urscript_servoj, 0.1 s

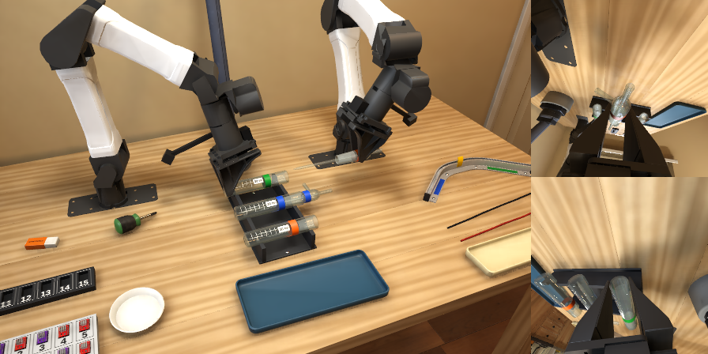R joints 77 -5 126 42 101 -20, 167 -51 52, 25 23 -94, -96 -6 -27, 30. L joints 1 -29 130 78 60 -85, 205 249 105, 0 -50 -87, 100 5 -3, 25. Camera 895 -179 617, -77 23 -59, 29 96 -1
servoj([1.3359, -0.0878, 2.2038, 0.7320, 1.7580, -0.3503]) # right
rq_move(153) # right
servoj([0.0230, -0.4994, 2.2659, 1.3588, 1.0464, -1.4844]) # left
rq_move(171) # left

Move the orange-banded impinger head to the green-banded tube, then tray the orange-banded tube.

servoj([1.3252, -0.1138, 2.1311, 0.8272, 1.7525, -0.3642]) # right
rq_move(187) # right
rq_move(205) # left
